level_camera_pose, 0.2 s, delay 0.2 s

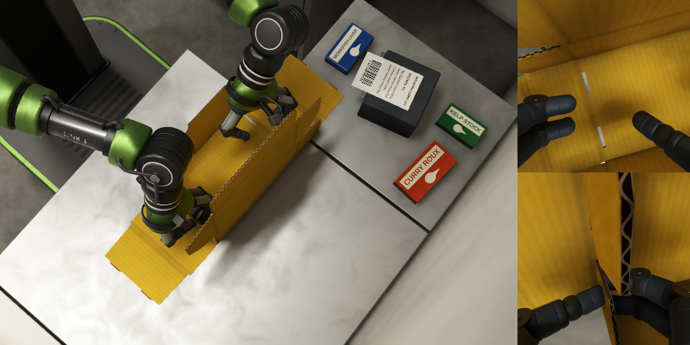R -107 1224 222, 34 94 -2, 64 -21 74, 0, tips 0 -6 127, 12 7 130, -12 8 129. L 13 1186 389, 16 95 -27, -88 1 -48, 49, tips 0 34 134, 12 -32 134, -12 -32 134. Base. Camera 2030, 1 97 25, 100 -1 0
R473806306534594498564479574000t500500500i500500500m500500500 L503797347516595473412501452049t500500500i500500500m500500500 B500500500

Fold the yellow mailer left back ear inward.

R473808306533594498564479574000t500506499i500488490m500491497 L507794350514594468408500461043t500497496i500503497m500504496
